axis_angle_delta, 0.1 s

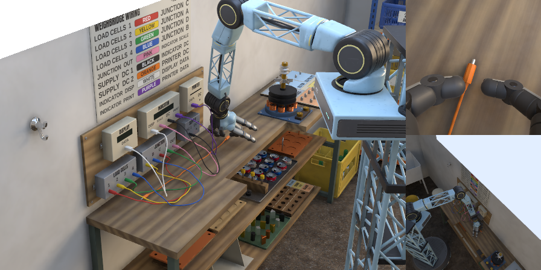R 445 -633 828, -19 -51 -84, -97 21 9, 18, tips 0 -22 158, 30 125 156, 0 19 160, -30 124 157. Base. Camera 536 1766 2041, 1 -89 -45, -100 -1 1

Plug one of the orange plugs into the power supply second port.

position: 0.5 -0.3 -1.2; gripper: 1.8; thumb: 0.0 0.0 0.0; index: 0.0 0.0 0.0; middle: 0.0 0.0 0.0; ring: 0.0 0.0 0.0
base: 0.0 0.0 0.0
